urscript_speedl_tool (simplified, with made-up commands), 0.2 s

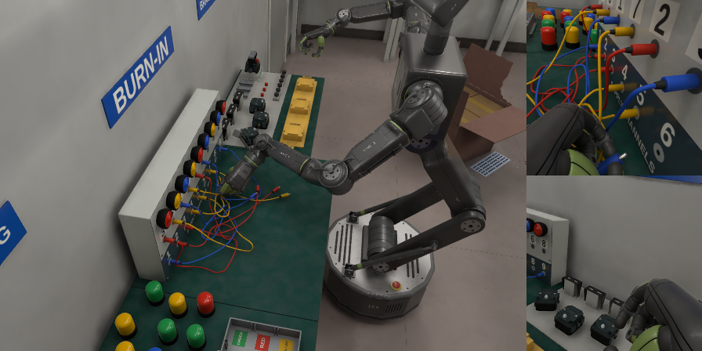R 196 793 1623, -24 82 -51, -95 -31 -4, 10, tips 18 29 106, 18 65 108, 7 43 74, -10 41 66, -21 39 59. L -149 993 1029, -68 73 11, 18 2 98, 0, tips 18 -37 106, 18 -57 108, 6 -45 63, -10 -43 56, -22 -42 51. Base. Camera 1030, 0 67 74, 100 -1 0

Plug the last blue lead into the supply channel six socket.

right: speedl(in_tool([0.000, 0.000, 0.000, 0.00, 0.00, 0.00]), a=5)
right: rq_move(229)
right: set_thumb([0.000, 0.000, 0.000])
right: set_index([0.000, 0.000, 0.000])
right: set_middle([0.000, 0.000, 0.000])
right: set_ring([0.000, 0.000, 0.000])
right: set_little([0.000, 0.000, 0.000])
left: speedl(in_tool([-0.009, 0.001, -0.036, 0.00, 0.00, 0.00]), a=5)
left: rq_move(255)
left: set_thumb([-0.002, 0.002, 0.005])
left: set_index([0.000, 0.000, 0.000])
left: set_middle([0.000, 0.000, 0.000])
left: set_ring([0.000, 0.000, 0.000])
left: set_little([0.000, 0.000, 0.000])
set_base([0.000, 0.000, 0.00])
